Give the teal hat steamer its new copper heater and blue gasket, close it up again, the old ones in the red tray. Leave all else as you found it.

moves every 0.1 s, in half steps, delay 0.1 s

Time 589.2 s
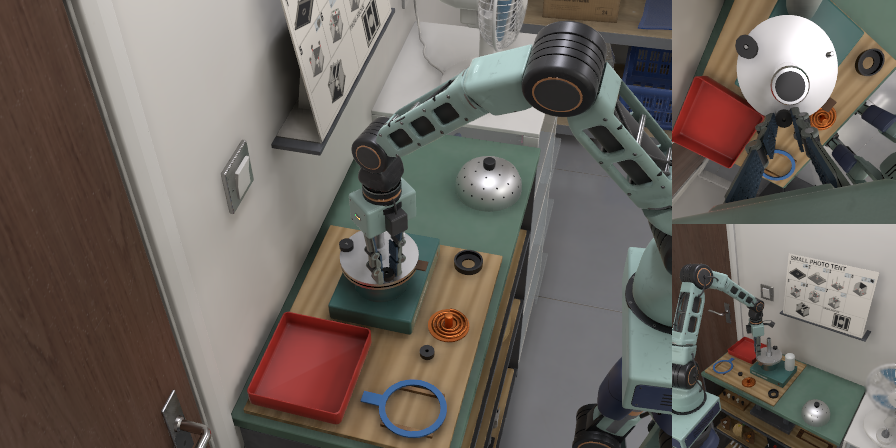C544 R499795524500600501580499560024e558669489

R500492500500388500500
R500492500500390500500
R500492500500390500500
R500492500500390500500
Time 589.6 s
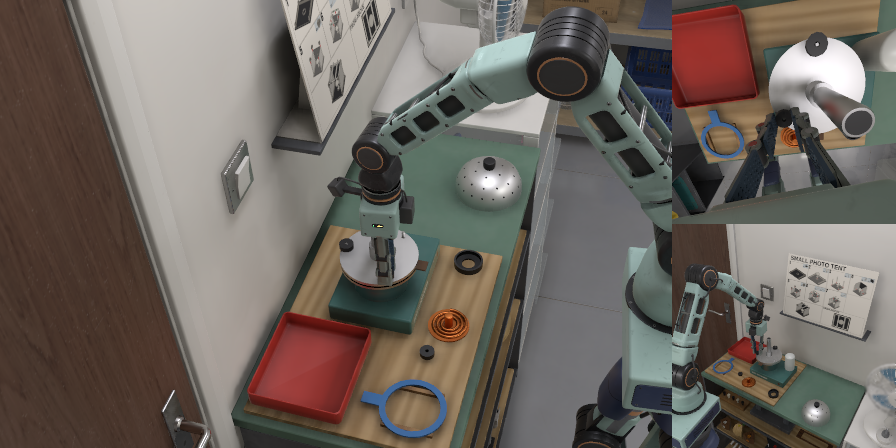C544 R498795524501600500508500600024e560668495

R500492500500392500500
R500492500500390500500
R500492500500390500500e509498517
R500492500501390498500
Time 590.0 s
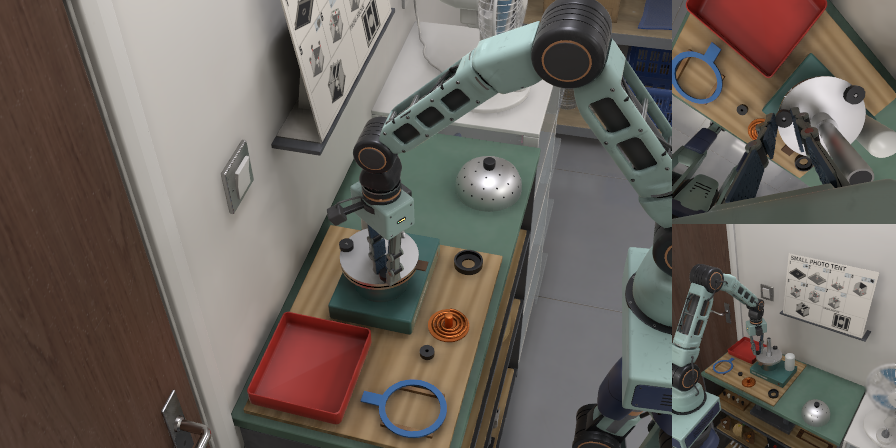C544 R498795524500600500431500573024e562668501

R500492500501390498500
R500492500500390500500
R500492500500390500500
R500492500500390500500
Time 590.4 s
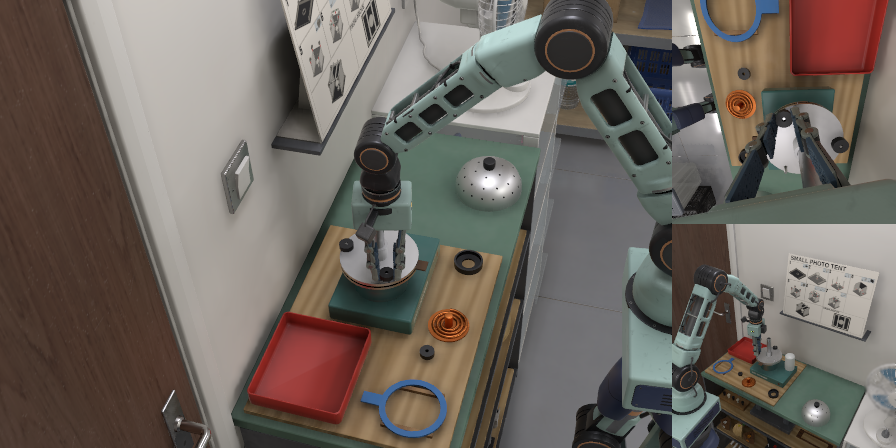C544 R498795524501600501400501498024e564668506

R500492500500390500500
R500492500500390500500
R500492500500390500500
R500492500501396498500
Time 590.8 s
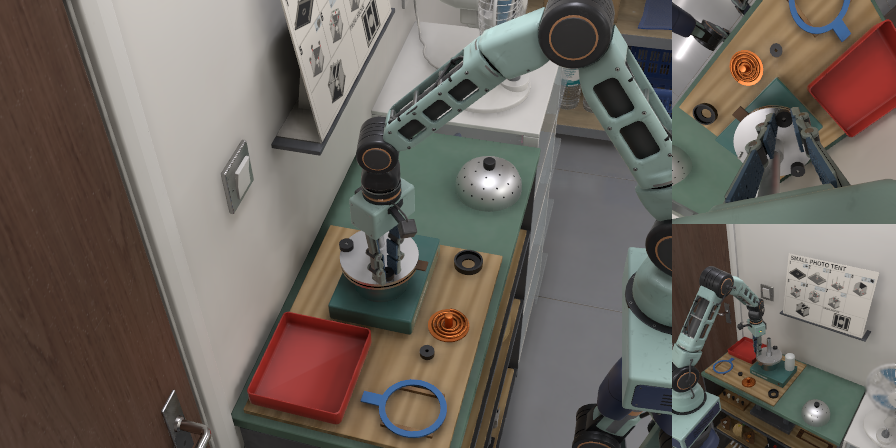C544 R498795524500600500435500424024e566668512

R500496500501436498500
hold
hold
hold
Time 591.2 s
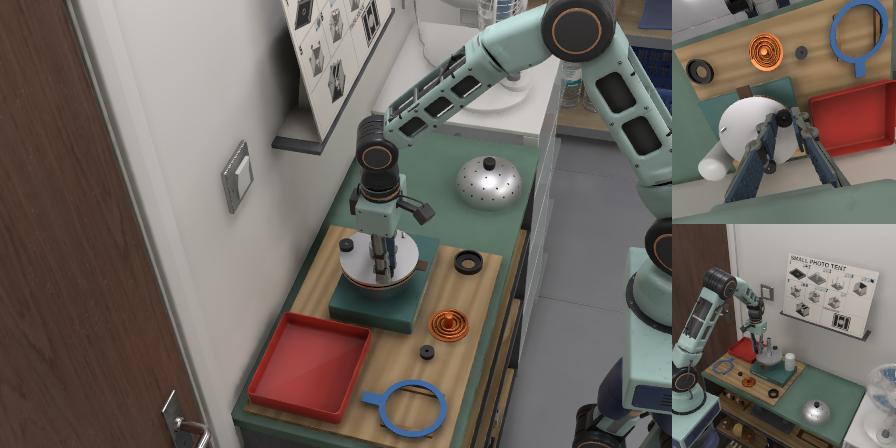C544 R498793524501600501469501405024e567669516

R503486500500510500500
R508470499500522500500
R525474497500554500500
R544488496498586499500
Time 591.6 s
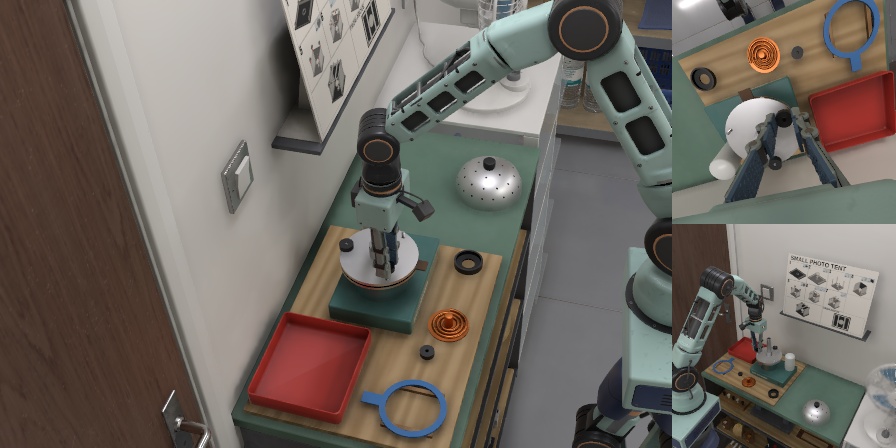C544 R499789524500600501456501410024e569667514

R554502496499604502500
R556510495500610500500
R557518498500612500500
R553524503500612500500
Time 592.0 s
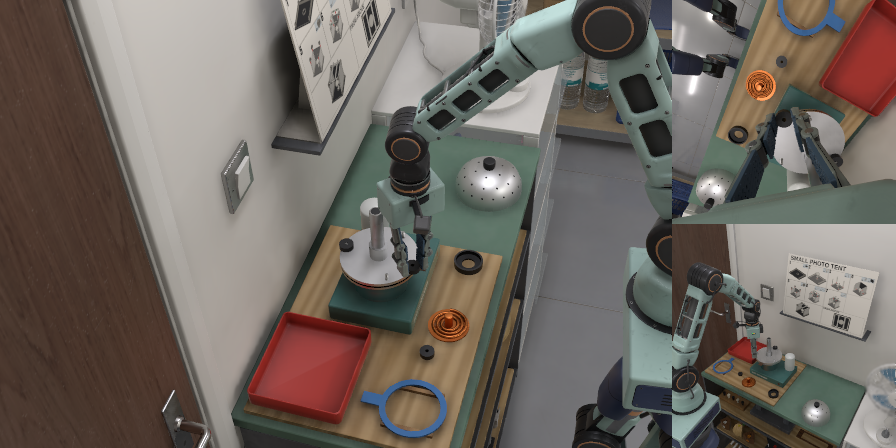C544 R511790523500600500405500468024e575662507

R554528506498614499500
R551532506498616499500
R545536510500616500500
R540540513500614500500
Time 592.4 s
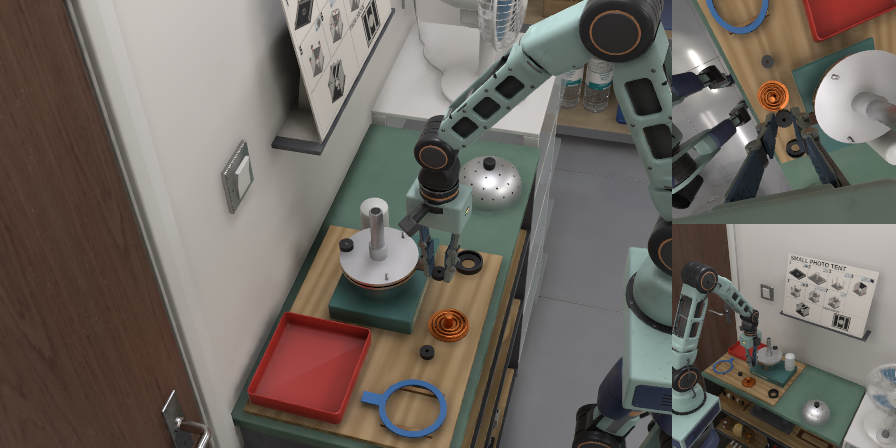C544 R523797524500600500415500552024e577660503

R537544518500614500500
R531546522500614500500
R522548524500614500500e457520497
R514548528500614500500
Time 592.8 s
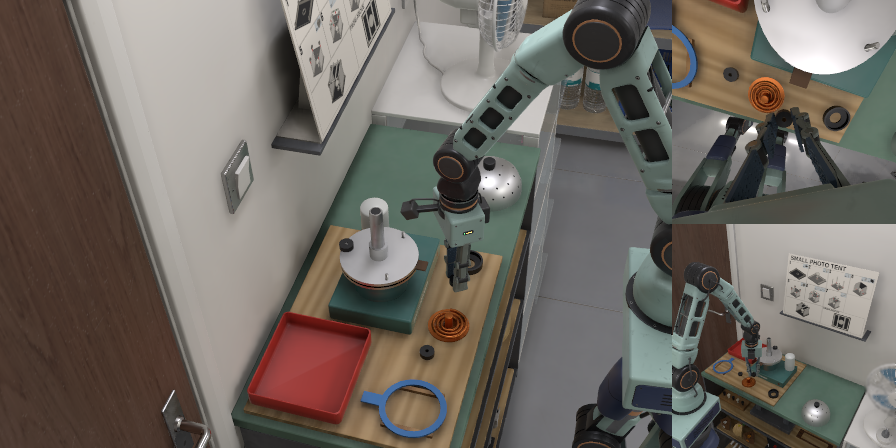C544 R530807528500600500485500599024e572662503

R507548530500614500500
R501548531500612500500
R497542530500600500500
R492536527500584500500
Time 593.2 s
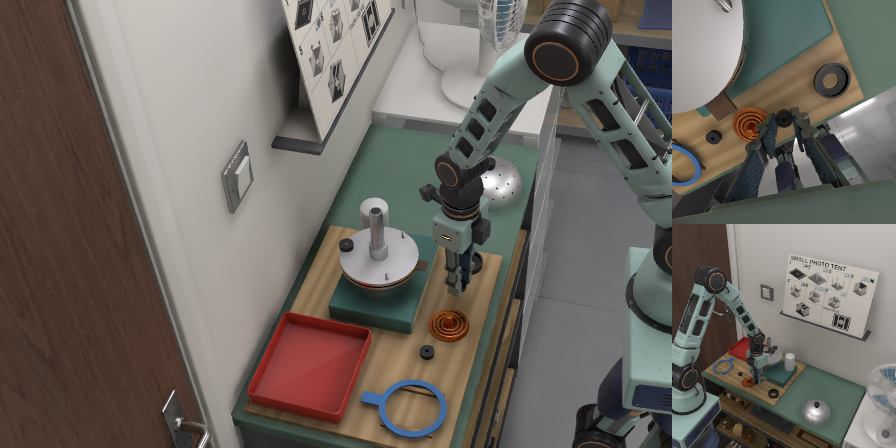C544 R532816534501600500557500582024e561669504

R495532516500552500500
R498528506500520500500
R500516500
R500504500502500501512
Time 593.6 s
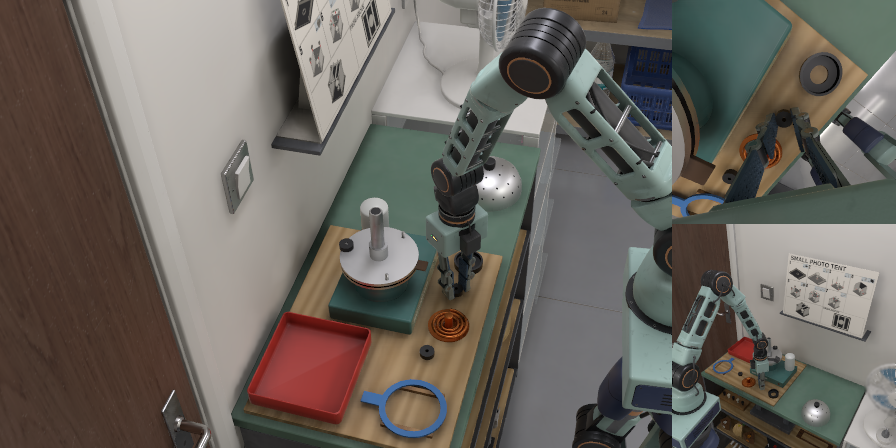C544 R531824538501600499586499551024e554675506

hold
hold
hold
hold
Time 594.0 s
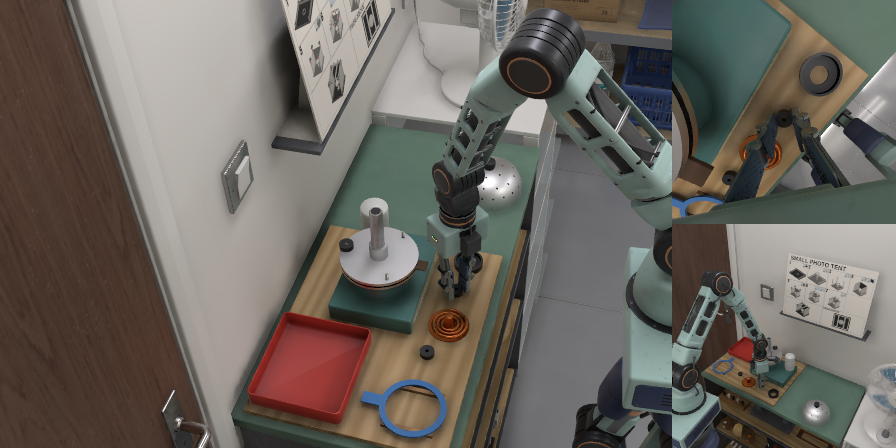C544 R531824538501600500586499551024e554675506

hold
hold
hold
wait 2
R500478497500498500500
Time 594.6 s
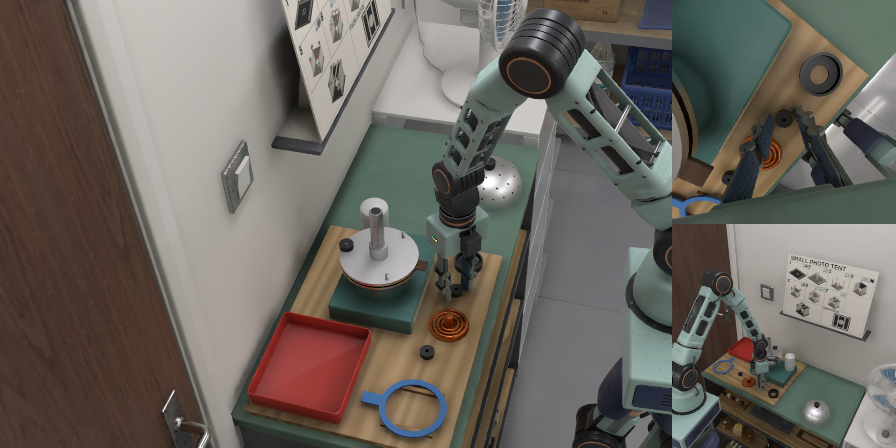C544 R531824538501600500586499551036e554675506

R500452490500496500500
R497426475500492500500
R491414463500488500500
R479410456500484500500
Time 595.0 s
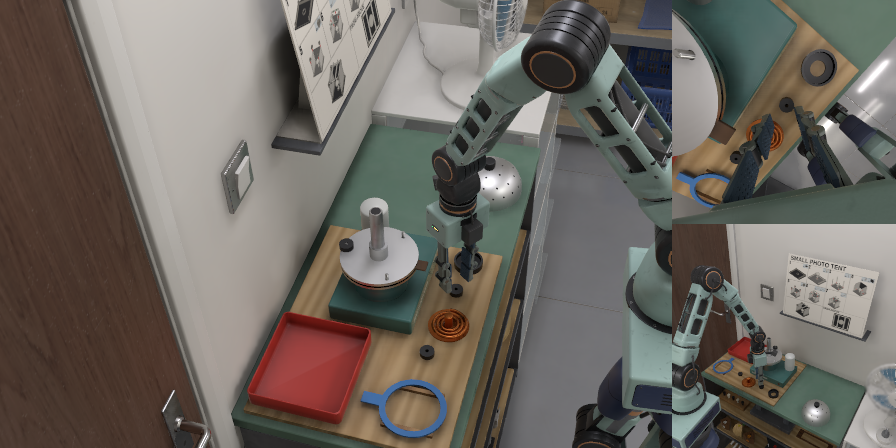C544 R530812534500600500583500555036e560669500

R468412453500484500500
R451418452500484500500
R436428456501484498500
R418446462501484498500
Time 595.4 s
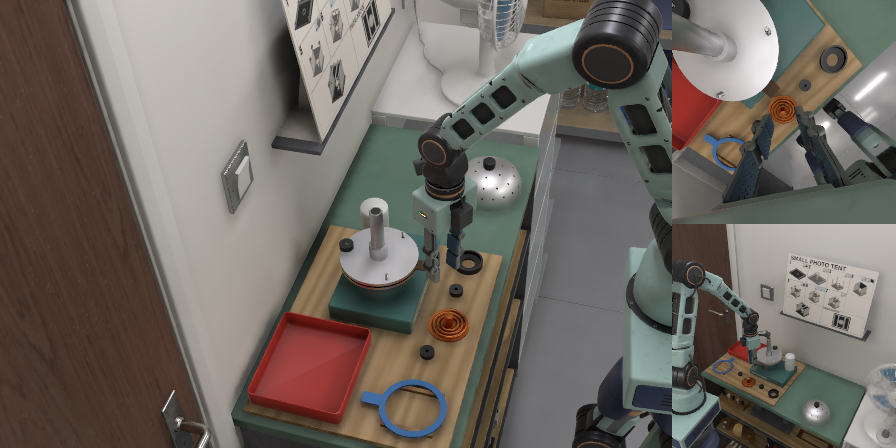C544 R522793524500600501576500565036e572661490

R403462468500484500500
R395482482497484500500
R392498496499482502500
R395512515499484502500
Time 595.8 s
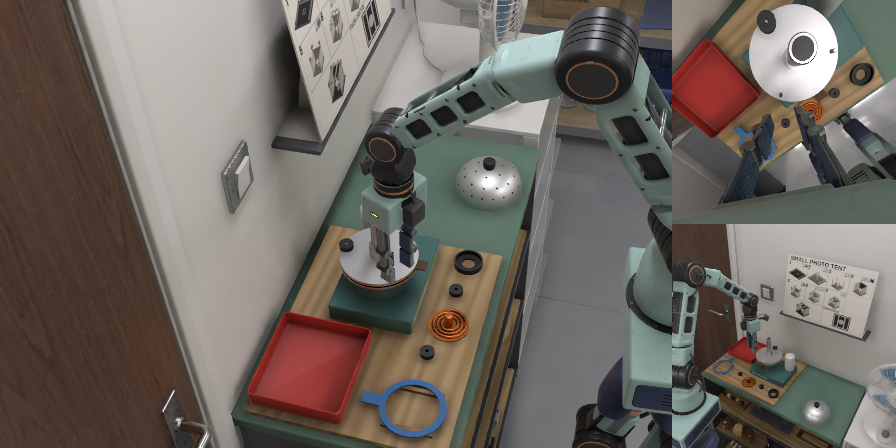C544 R500786519500600501568499574036e566663487

R402520536502484501500e423556514
R425522561500484503500e435552528
R449520579500486503500
R478512584500490503500
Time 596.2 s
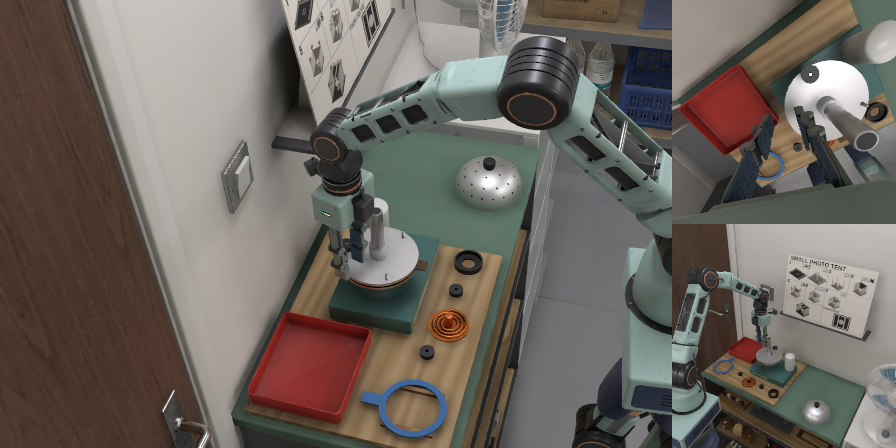C544 R482790528500600501558499581036e550675491

R498504574500494503500
R506498555
R505500539
R501502521
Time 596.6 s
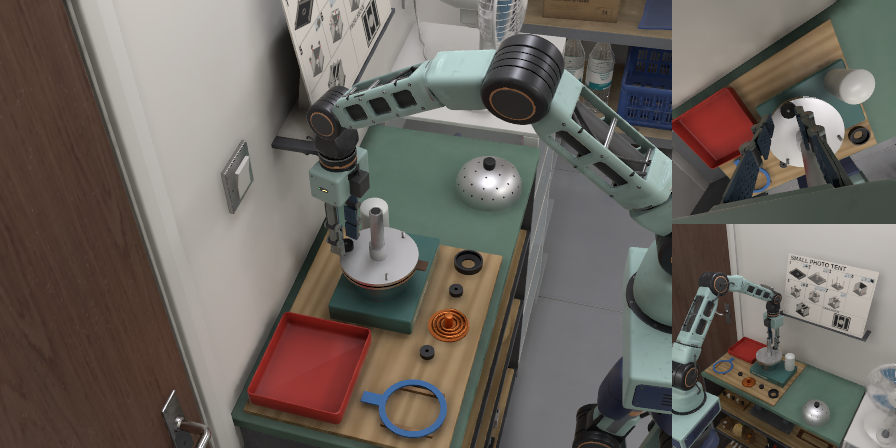C544 R481791543499600501555500584036e546680499

hold
hold
hold
hold
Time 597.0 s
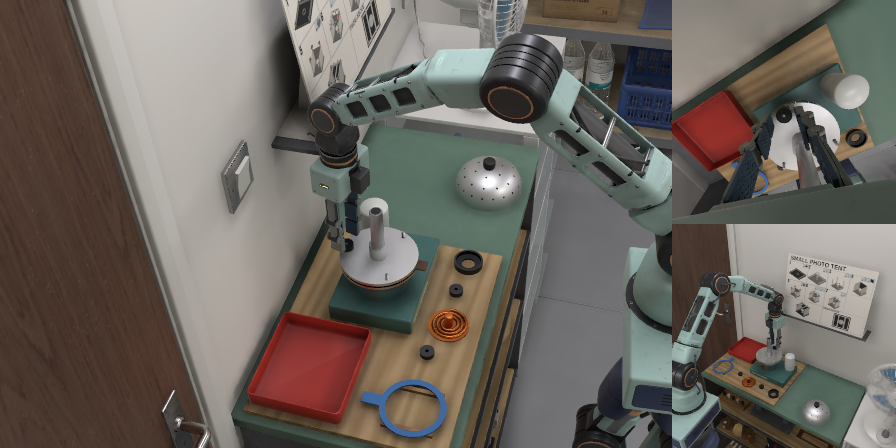C544 R481792544499600501555500584036e546680501

R500512500
R500522500
R503524500
R502516501
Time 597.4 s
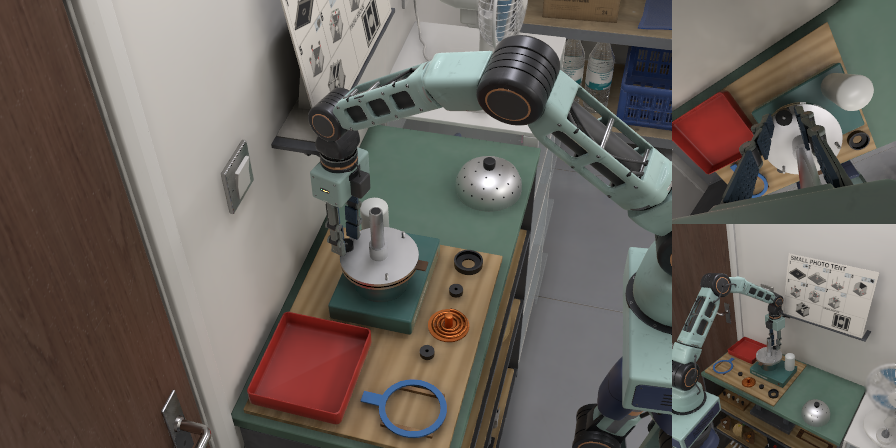C544 R481795544499600501555500584036e546681501

R500508500
hold
hold
R500500500500500500464
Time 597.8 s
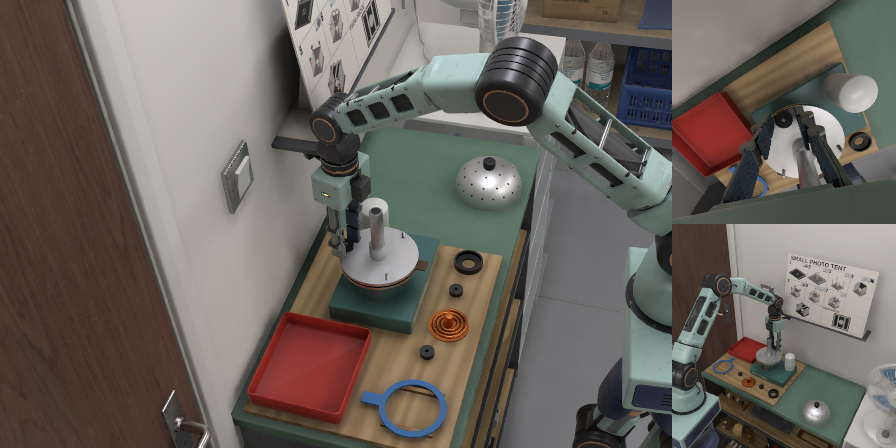C544 R481796544499600501555500584036e545682501

hold
hold
hold
hold
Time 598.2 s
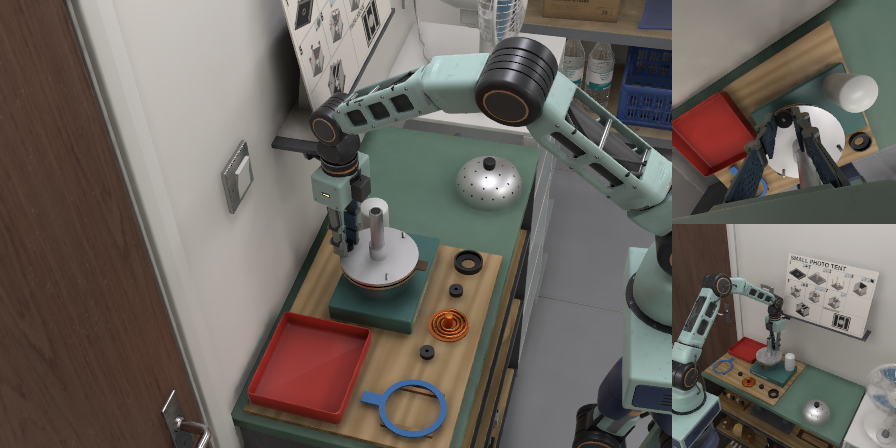C544 R481796544499600501555500584025e545682501

hold
hold
hold
R500500500500454500500
R500500500501406498500
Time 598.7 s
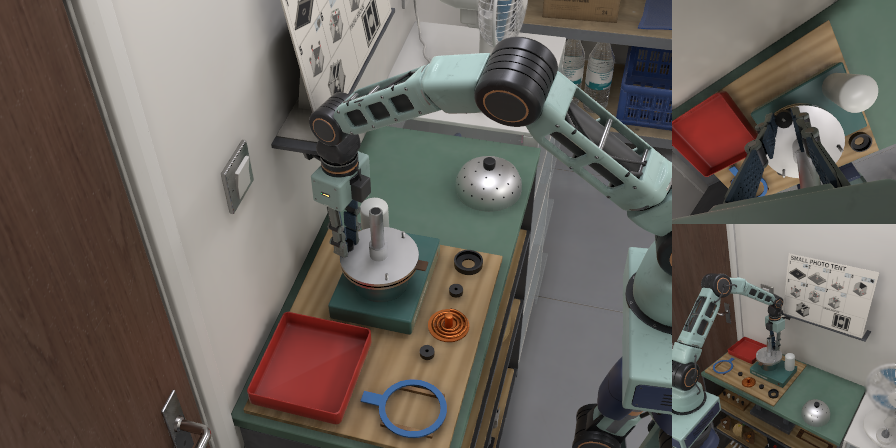C544 R481796544499600501551500586025e545682501

R500500500503390500500
R500500500503390500500
R500500500503390500500
R500500500503390500500
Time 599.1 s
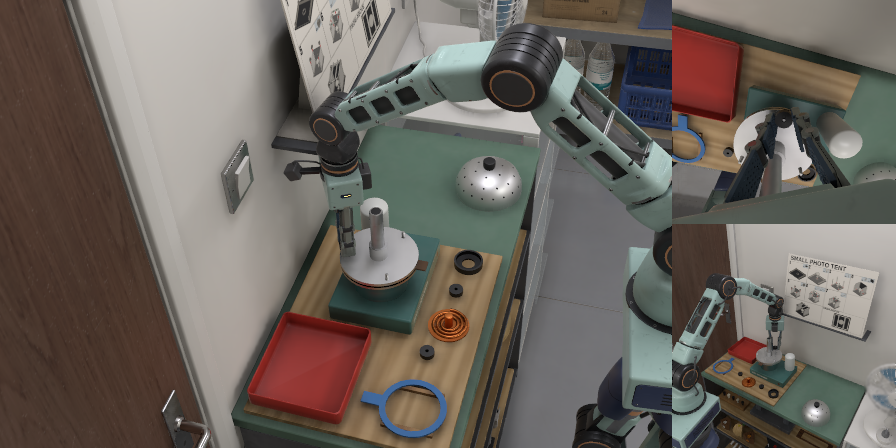C544 R481796544499600500482500598025e548681508

R500500500503390500500
R500500500503390500500
R500500500502390501500
R500500500502390501500
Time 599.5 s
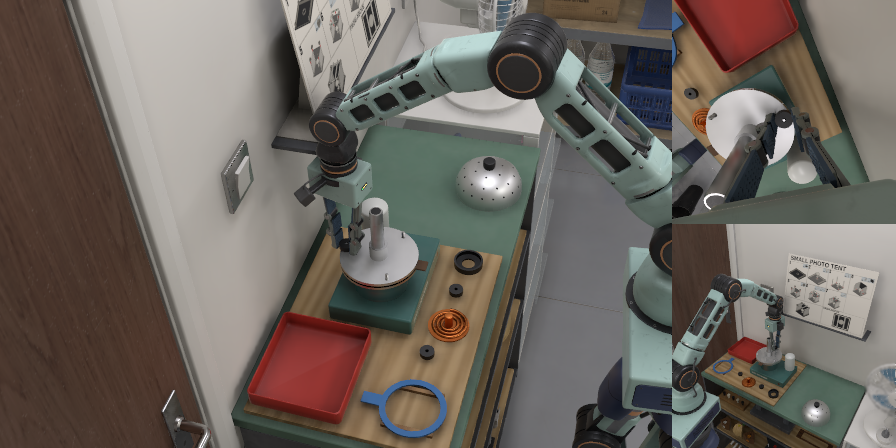C544 R481796544500600501415500552025e550681514

R500500500502390501500e513500523
R500500500502388501500
R500500500501390498500
R500500500501390498500
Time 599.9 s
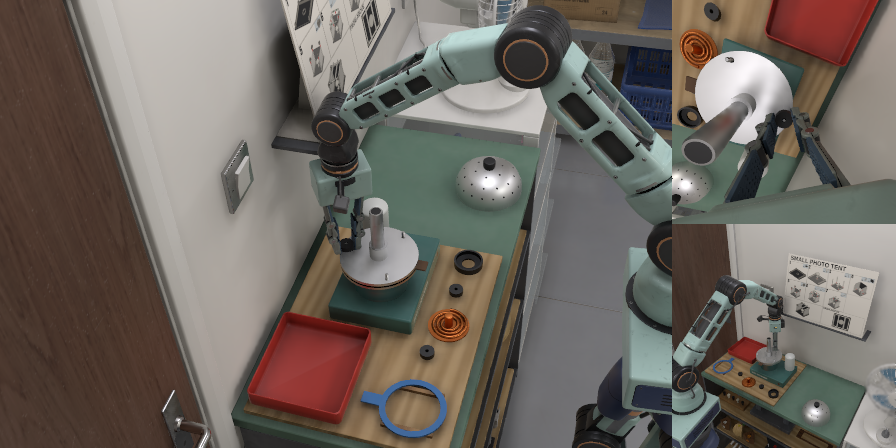C544 R481796544499600501408499462025e553681519

R500500500501390498500
R500500500503398500500
R500500500503436500500
R500500500500478500500
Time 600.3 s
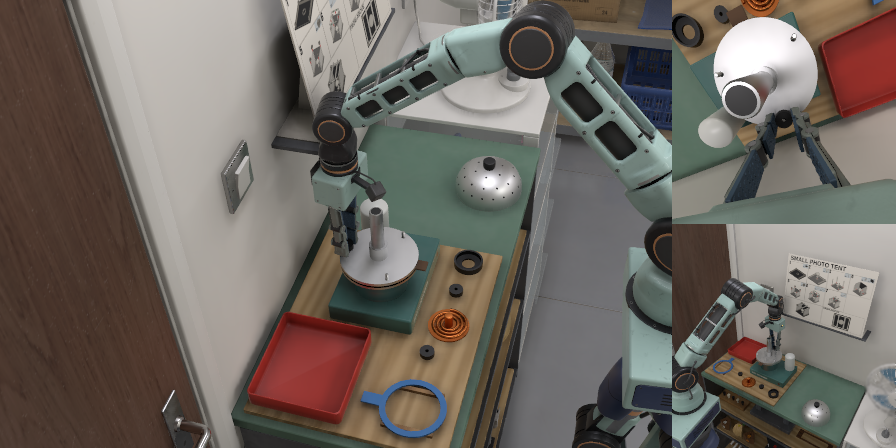C544 R481796544499600500460500408025e556682526

hold
hold
R500500500500500500511
hold
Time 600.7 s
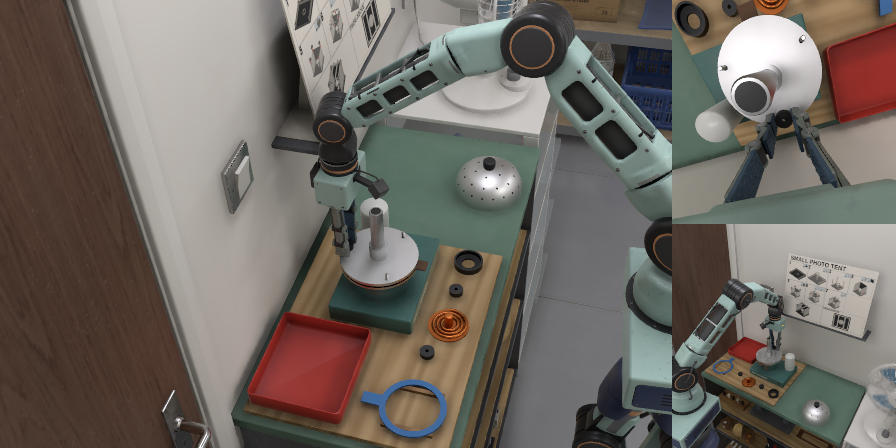C544 R481796544499600500464500407025e556683527

hold
hold
R500500500500508500500
R500500500500548500500
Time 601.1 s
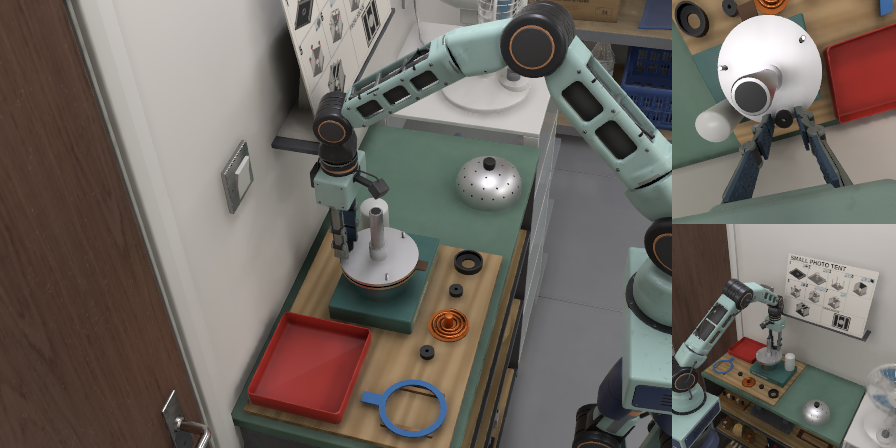C544 R481796544499600500463500407036e556683527

R500500500499592502500
R500500500499610502500
R500500500497614500500
R500500500497614500500
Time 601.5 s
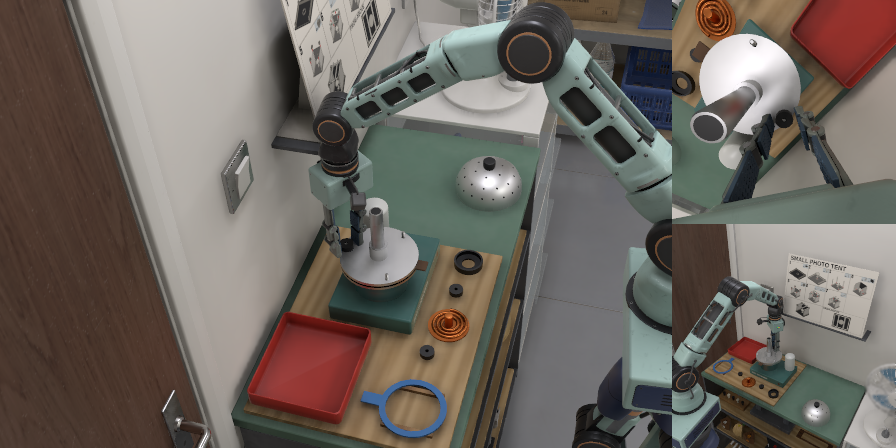C544 R481796544499600501413499450036e555681523

R500500500500612500500
R500500500500612500500
R500500500499614502500
R500500500497616500500
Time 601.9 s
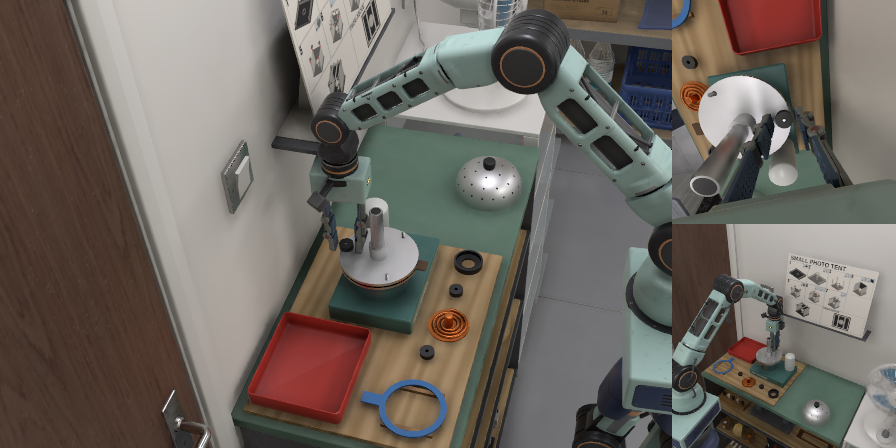C544 R481796544499600501406499533036e552680516

R500500500497614500500
R500500500499614502500
R500500500499614502500
R500500500497614500500
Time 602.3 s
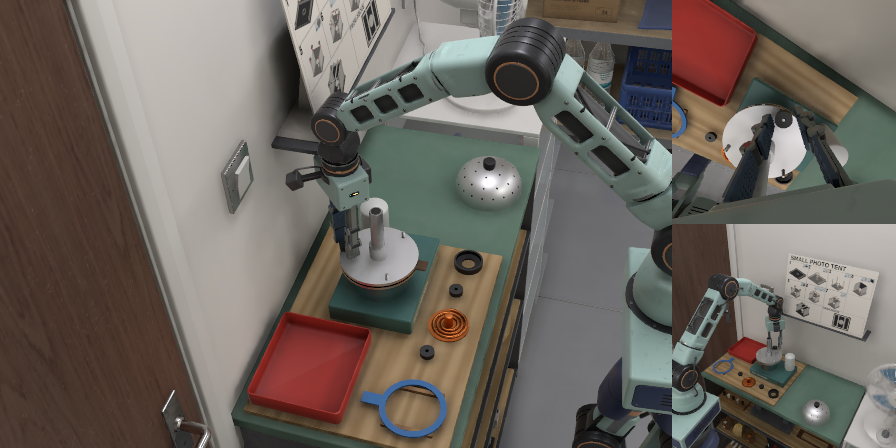C544 R481796544499600501465499594036e549680510

R500500500497612500500
R500500500498612499500
R501500498497612500500
R500500500499614502500
